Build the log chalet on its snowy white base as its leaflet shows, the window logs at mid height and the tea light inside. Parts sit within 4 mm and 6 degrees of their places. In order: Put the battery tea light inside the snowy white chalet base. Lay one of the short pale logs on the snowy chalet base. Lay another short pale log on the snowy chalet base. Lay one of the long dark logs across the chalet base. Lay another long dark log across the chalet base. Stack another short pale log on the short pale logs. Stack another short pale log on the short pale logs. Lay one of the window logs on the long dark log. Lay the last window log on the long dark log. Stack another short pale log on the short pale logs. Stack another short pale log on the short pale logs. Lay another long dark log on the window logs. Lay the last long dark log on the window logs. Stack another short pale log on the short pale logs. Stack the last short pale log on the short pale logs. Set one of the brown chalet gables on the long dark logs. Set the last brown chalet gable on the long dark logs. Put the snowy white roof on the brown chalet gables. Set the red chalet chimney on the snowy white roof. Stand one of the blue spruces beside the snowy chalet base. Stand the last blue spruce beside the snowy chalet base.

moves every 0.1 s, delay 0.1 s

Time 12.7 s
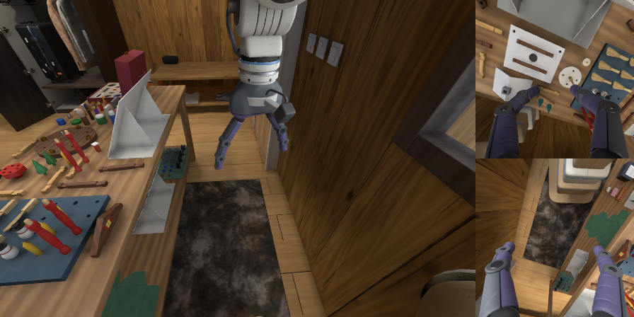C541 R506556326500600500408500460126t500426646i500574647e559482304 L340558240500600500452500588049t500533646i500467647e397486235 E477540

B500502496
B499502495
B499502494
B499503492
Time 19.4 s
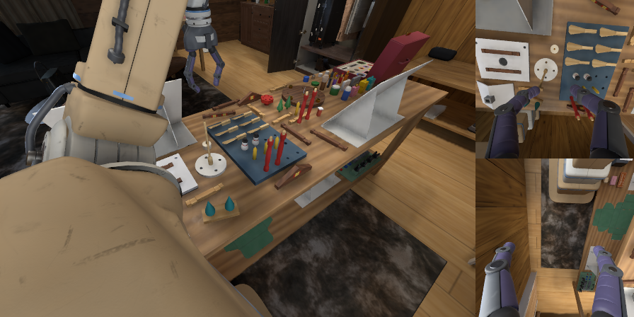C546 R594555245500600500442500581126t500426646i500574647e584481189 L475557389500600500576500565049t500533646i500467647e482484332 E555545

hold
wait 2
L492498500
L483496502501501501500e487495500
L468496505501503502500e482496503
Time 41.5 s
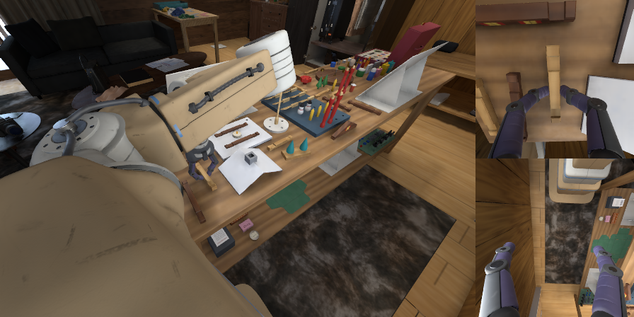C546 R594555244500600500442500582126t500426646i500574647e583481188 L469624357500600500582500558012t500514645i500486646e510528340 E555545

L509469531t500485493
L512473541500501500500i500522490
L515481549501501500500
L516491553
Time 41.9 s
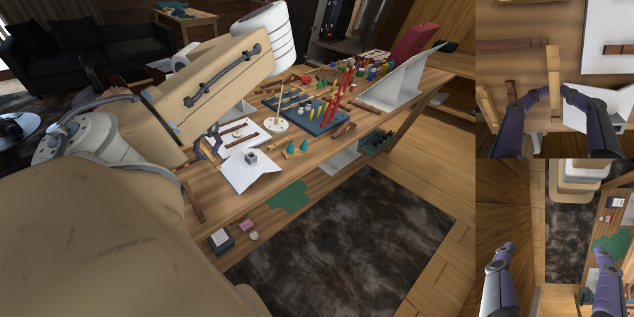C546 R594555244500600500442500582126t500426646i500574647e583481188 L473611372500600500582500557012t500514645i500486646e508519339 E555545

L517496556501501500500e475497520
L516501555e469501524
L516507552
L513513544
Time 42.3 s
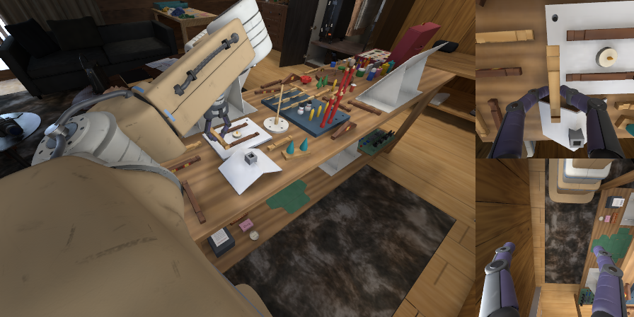C546 R594555244500600500442500582126t500426646i500574647e584481188 L480609395500600499583501556012t500514645i500486646e498519347 E555545

L510519533
L507519521
L504515509
L501510502
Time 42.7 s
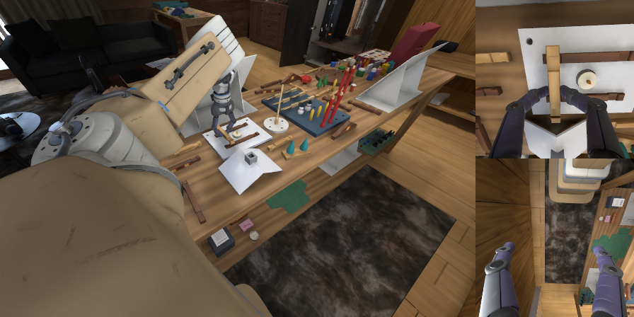C546 R594555244500600500442500582126t500426646i500574647e584481188 L484616408500600500583501556012t500514645i500486646e486527355 E555545

hold
hold
L500500499501501499500
hold
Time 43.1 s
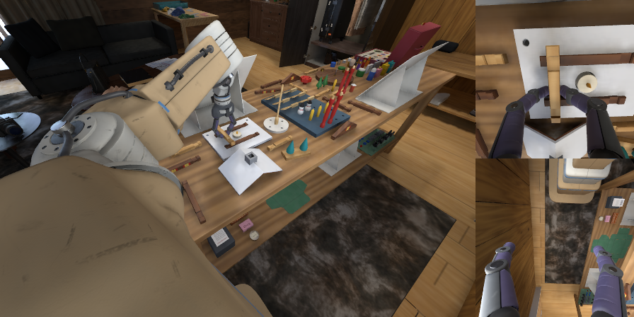C546 R594555244500600500442500582126t500426646i500574647e584481188 L484618408500600500583500556012t500514645i500486646e485529356 E555545

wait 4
L499500497
hold
L500500497
hold
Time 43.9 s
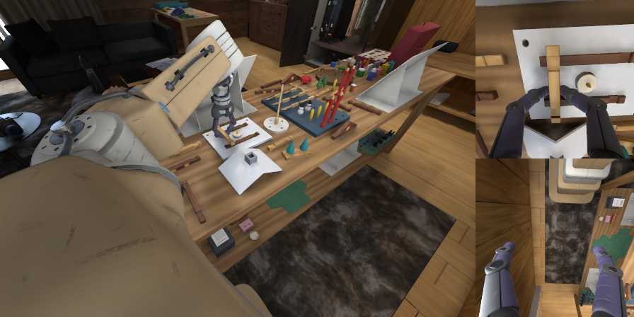C546 R594555244500600500442500582126t500426646i500574647e584481188 L484618408501600501583499556012t500514645i500486646e486528356 E555545

hold
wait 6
L500502499500499501500
L500504499
L499505499
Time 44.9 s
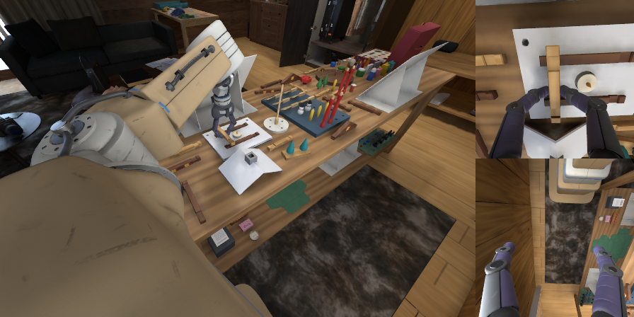C546 R594555244500600500442500582126t500426646i500574647e584481188 L484618408500600501583499556012t500514645i500486646e486529356 E555545

L499505498
L499505498
L500505498
L500505498
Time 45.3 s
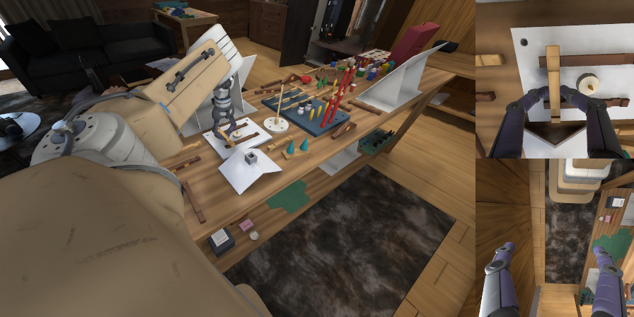C546 R594555244500600500442500582126t500426646i500574647e584481188 L484620408500600501583500556012t500514645i500486646e486530356 E555545

L500505498
L500505498
L499505499
hold
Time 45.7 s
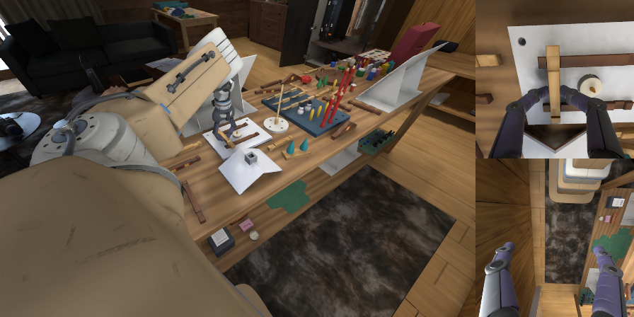C546 R594555244500600500442500582126t500426646i500574647e584481188 L484622408500600501583500556012t500514645i500486646e486532356 E555545

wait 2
Lt500488495i500518492
Lt500495498i500507497
Lt500501500i500499500
Lt500503500i500497500
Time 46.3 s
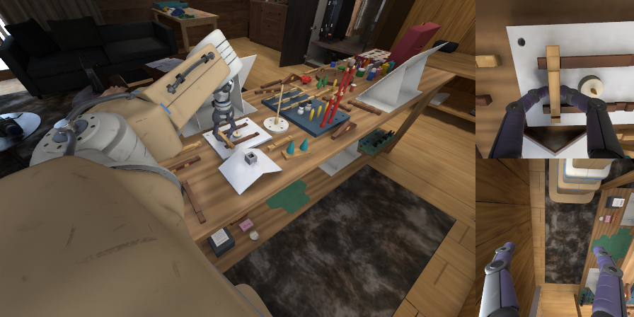C546 R594555244500600500442500582126t500426646i500574647e584481188 L484623408500600501583500556013t500515645i500485646e485532356 E555545

Lt500505500i500495500
Lt500507500i500494500
hold
hold
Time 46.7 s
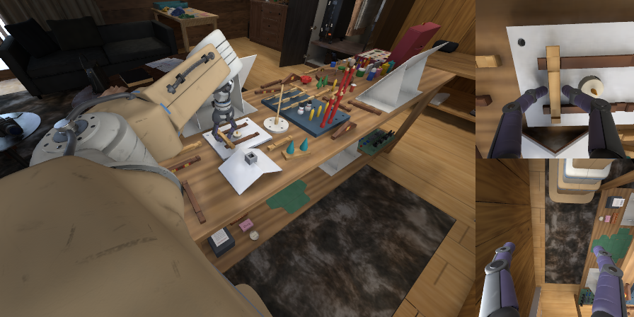C546 R594555244500600500442500582126t500426646i500574647e584481188 L484623408500600501583500556025t500521646i500480646e485532356 E555545

hold
L500496498
L501491497500501500500
L505484495500506500500
L510478493500513500500
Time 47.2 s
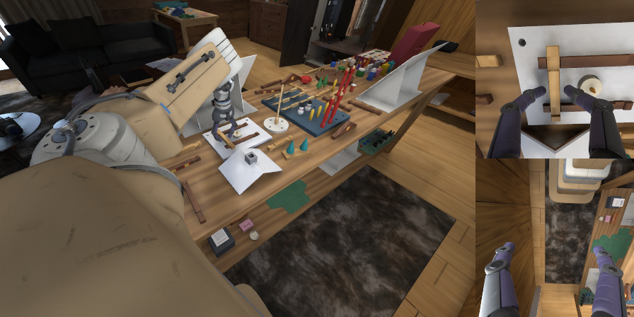C546 R594555244500600500442500582126t500426646i500574647e584481188 L484621408500600501583500556029t500523646i500478646e486531356 E555545

L517477489499522501500
L523480486499530501500
L527488483499536500500
L529495482500539500500e521494486
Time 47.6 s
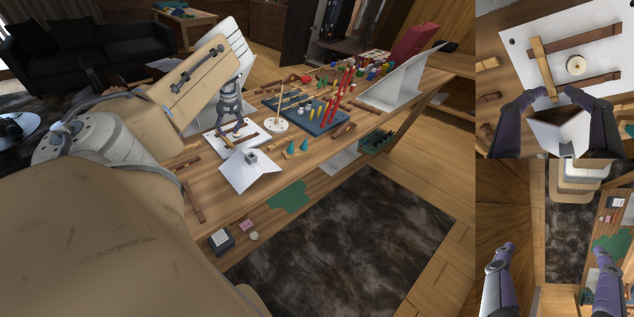C546 R594555244500600500442500582126t500426646i500574647e584481188 L490613405499600500595501530029t500523646i500478646e492526352 E555545

L529499481500540500500e520497486
L530500481499540500500e519495486
L530500482499540500500
L530501482499539500500
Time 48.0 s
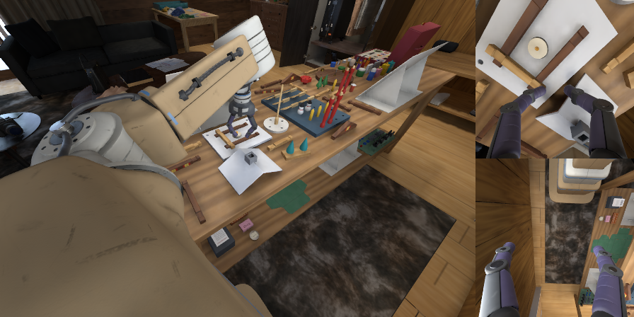C546 R594555244500600500442500582126t500426646i500574647e583481188 L503611398499600500597501474029t500523646i500478646e501525346 E555545

L528501483500538500500e513498488
L525501484500534500500e511497489
L519499487500526499500
L512500491500517499500
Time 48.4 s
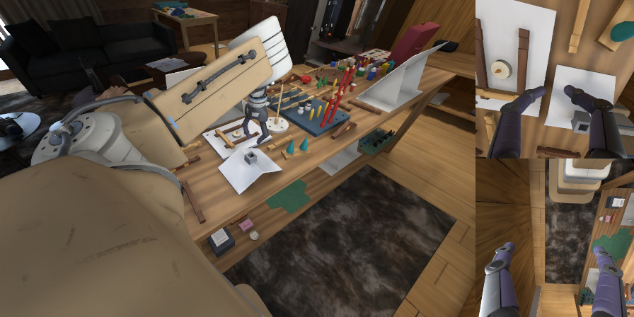C546 R594555244500600500442500582126t500426646i500574647e583480188 L514611392499600500570501429029t500523646i500478646e508524341 E555545

L506501495500509500500
hold
hold
L499500498
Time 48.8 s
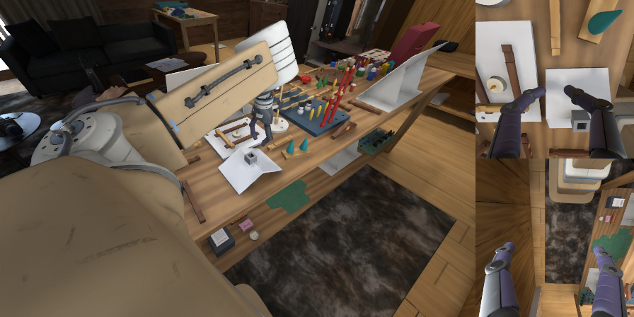C546 R594555244500600500442500582126t500426646i500574647e583481188 L518611390499600500558500418029t500523646i500478646e510525339 E555545

hold
B504500500
B512499500
B521499500
B529499500
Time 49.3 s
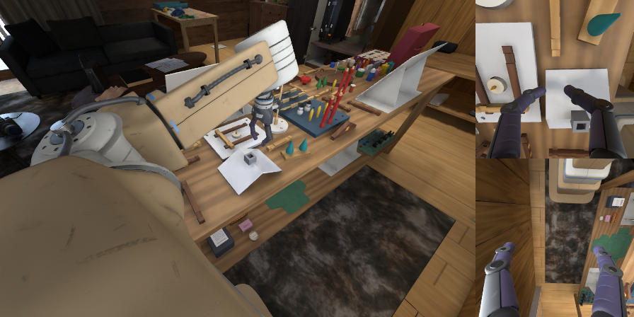C546 R594554244500600500442500582126t500426646i500574647e584481189 L518611390500600500558500418029t500523646i500478646e511525340 E555545

B535498500
B539498500
B538498500
B536498499
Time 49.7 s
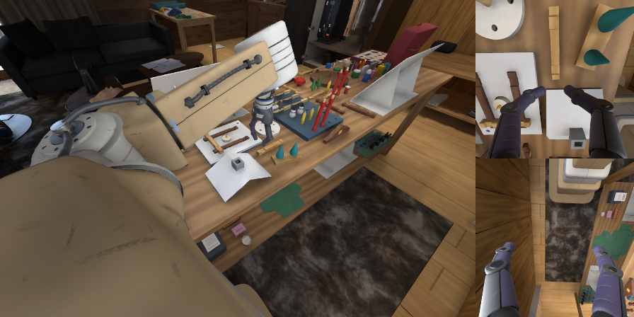C546 R594555244500600500442500582126t500426646i500574647e585481189 L518611390499600500558500419029t500523646i500478646e512525340 E555545

B530498499
B523499500
B514500500
hold
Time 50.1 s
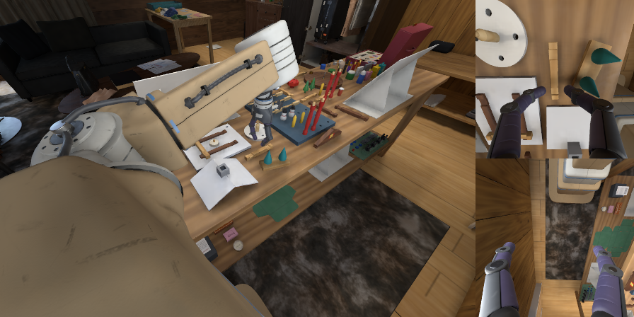C546 R594555244500600500442500582126t500426646i500574647e583480188 L517611390499600500558500419029t500523646i500478646e509525339 E555545

hold
hold
hold
hold
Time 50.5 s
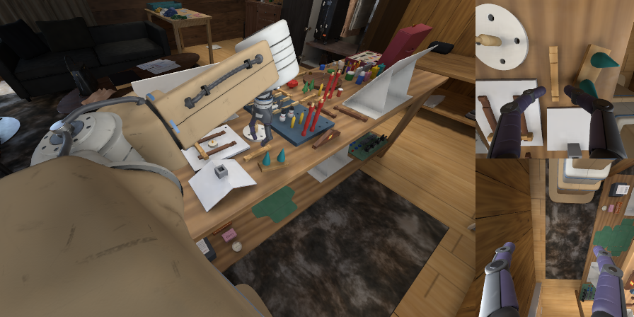C546 R594554244500600500442500582126t500426646i500574647e583480188 L518611390500600500558500419029t500523646i500478646e510525339 E555545

hold
hold
L499505498
L499512498
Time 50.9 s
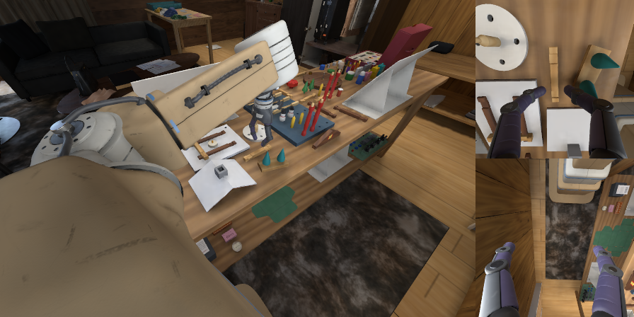C546 R594555244500600500442500582126t500426646i500574647e583481188 L518611390499600500558500419029t500523646i500478646e510525339 E555545

L499521499
L499526499
L499528498
L499524498501500499500
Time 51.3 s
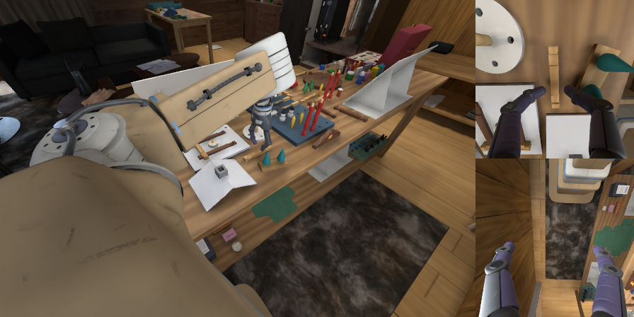C546 R594555244500600500442500582126t500426646i500574647e583481188 L518619390499600500558500419029t500523646i500478646e510530340 E555545

L499517498
L500510498
hold
hold
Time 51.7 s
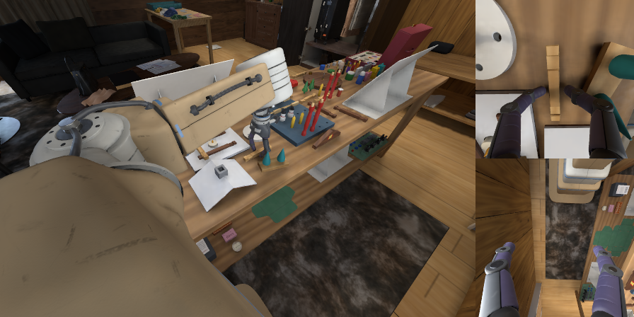C546 R594555244500600500442500582126t500426646i500574647e583481188 L518626390500600500558500419029t500523646i500478646e510535340 E555545

L499500499
hold
Lt500495500i500505500
L500500498t500498500i500503500
Lt500490497i500515495
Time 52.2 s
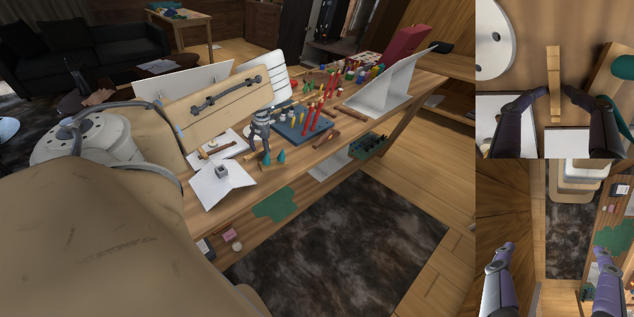C546 R594555244500600500442500582126t500426646i500574647e583481188 L518626390500600500558500419025t500521646i500479646e510535341 E555545

Lt500496500i500504500
Lt500497501i500503501
Lt500498500i500504500
Lt500488495i500520491
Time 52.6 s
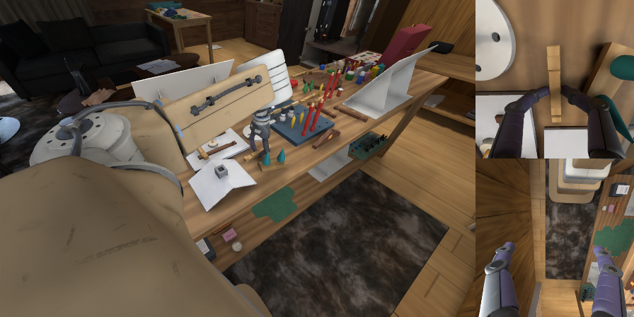C546 R594555244500600500442500582126t500426646i500574647e583481188 L518626390500600500558500419016t500517646i500484646e510535340 E555545

Lt500479489i500532481
Lt500479489
L499495499t500478489i500531482
L498488499500499500500t500477489i500532482
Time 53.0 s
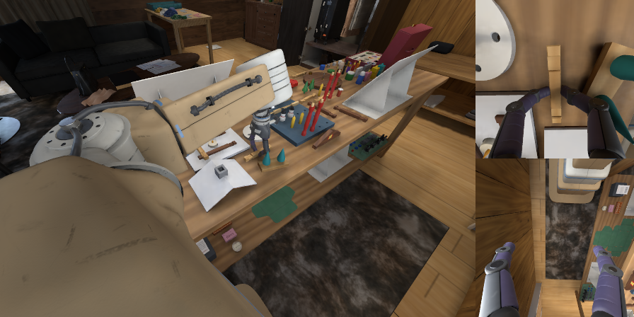C546 R594555244500600500442500582126t500426646i500574647e583481188 L518626390500600500558500419012t500515645i500487645e510535340 E555545

L496475501500495500500i500533481
L492463503500490500500
L487451505500484500500
L483446508500479500500e483456504
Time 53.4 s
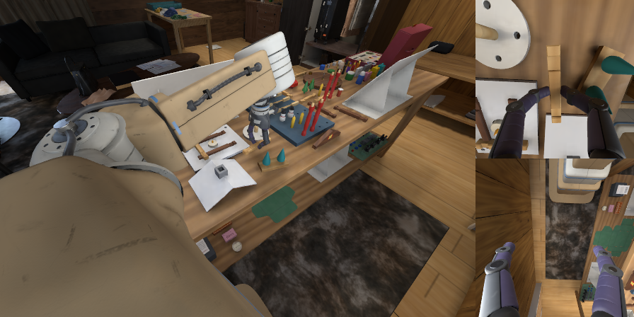C546 R594555244500600500442500582126t500426646i500574647e583480188 L516614392500600501566500424011t500515645i500487645e509529340 E555545

L479453510499474500500e476460508
L476464511499469500500e473469511
L473481514499465501500
L471496516500461501500
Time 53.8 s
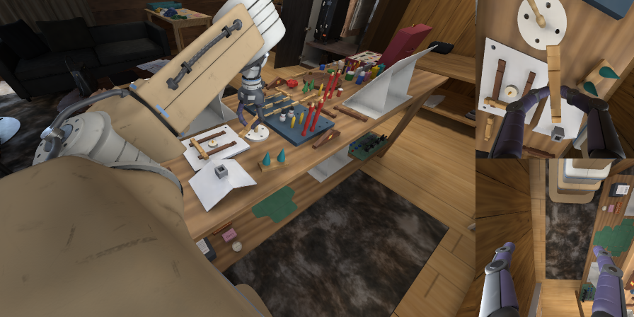C546 R594555244500600500442500582126t500426646i500574647e583481188 L508598396501600500587500450011t500515645i500487645e502514342 E555545

L469511517500459501500t500478489i500532482
L469521516500458500500
L468531516500458500500
L469536516501460500500
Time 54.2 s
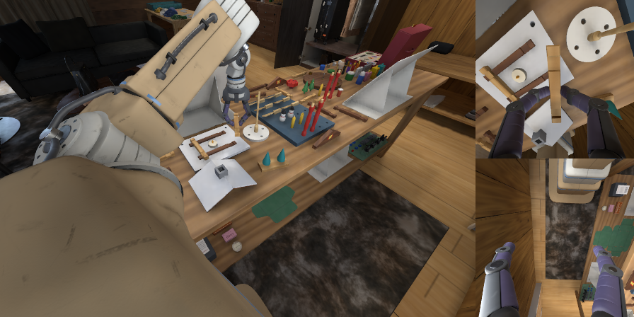C546 R594555244500600500442500582126t500426646i500574647e583481188 L494602404500600499599500512011t500515645i500487645e492514349 E555545

L474536513501467500500
L481531509501475500500
L489523505501485500500
L495515502501493500500
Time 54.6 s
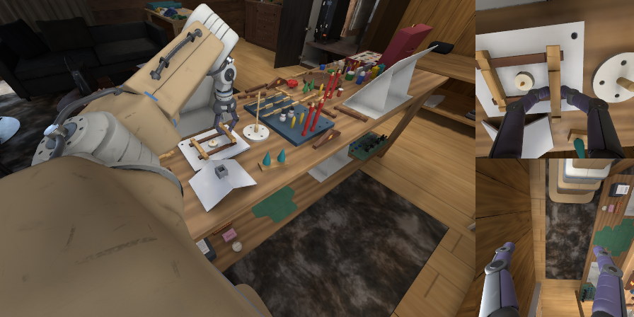C546 R594555244500600500442500582126t500426646i500574647e584481188 L485616409500600499585500553011t500515645i500487645e483523355 E555545

hold
hold
L500500498
hold
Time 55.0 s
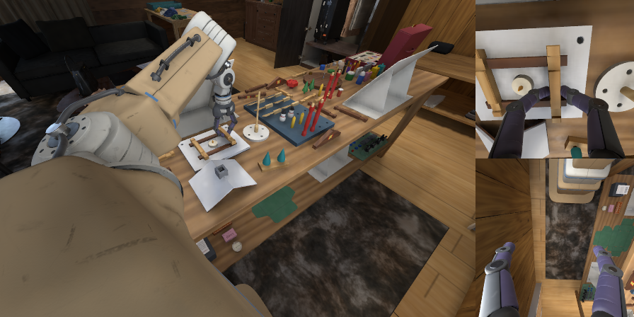C546 R594555244500600500442500582126t500426646i500574647e584481188 L484618410500600500583500556011t500515645i500487645e482525357 E555545

hold
hold
hold
L500500499
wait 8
L500501498
L499503497501500501500
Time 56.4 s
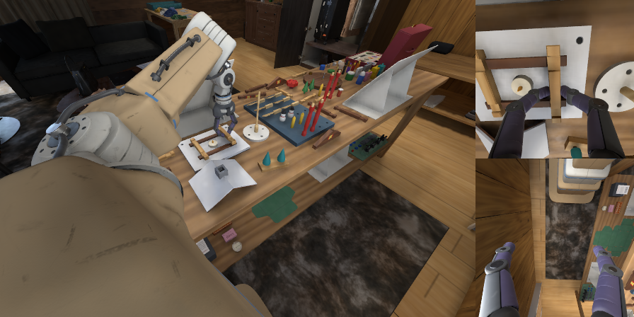C546 R594555244500600500442500582126t500426646i500574647e584481188 L484618410500600500583500556011t500515645i500487645e482526356 E555545

L499505496
L499505497501499501500
L499506498
L500506498
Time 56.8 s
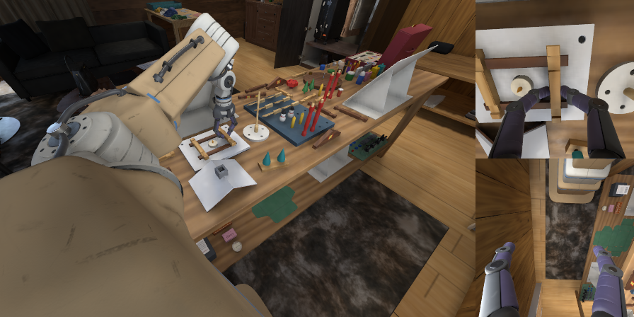C546 R594555244500600500442500582126t500426646i500574647e584481188 L484620409499600501583501556011t500515645i500487645e484526356 E555545

L500506498
L500505499
L499505499
hold
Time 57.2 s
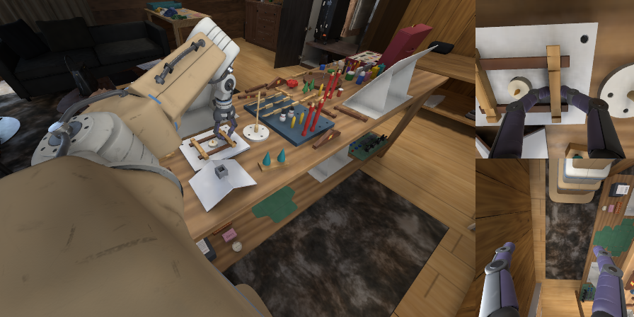C546 R594555244500600500442500582126t500426646i500574647e584481188 L484622409499600501583501556011t500515645i500487645e484528356 E555545

L500501498
L500500498
hold
hold
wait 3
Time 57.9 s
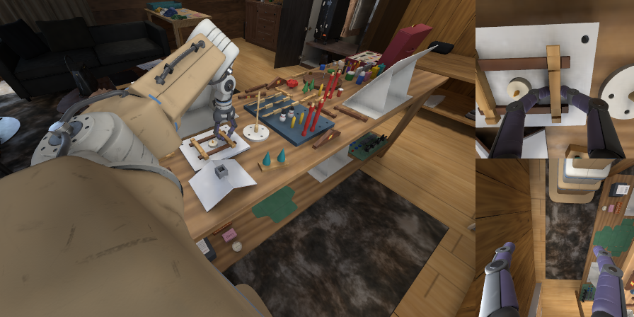C546 R594555244500600500442500582126t500426646i500574647e584481188 L484623409499600501583500556011t500515644i500487645e483528356 E555545

Lt500488495i500519492
Lt500499500i500502500
Lt500502500i500498500
Lt500504500i500496500
Lt500504500
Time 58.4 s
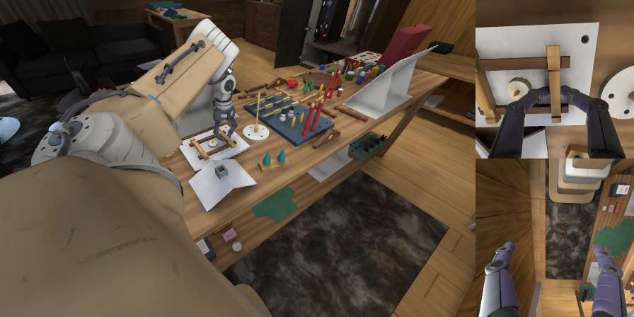C546 R594555244500600500442500582126t500426646i500574647e584481188 L484623409499600501583500556015t500517645i500485646e483528356 E555545

hold
Li500497500
Lt500502501i500496501
L500498498i500496501
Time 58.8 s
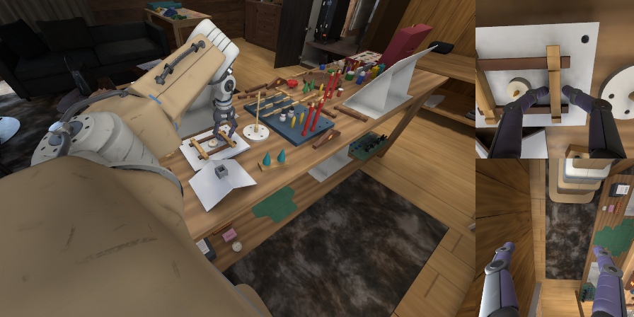C546 R594555244500600500442500582126t500426646i500574647e584481188 L484623409499600501583501556021t500520645i500482645e483528356 E555545

L500494498t500502501i500497501
L498486495500500499500
L493477487498501499500t500501500
L487472477497501498500i500499500
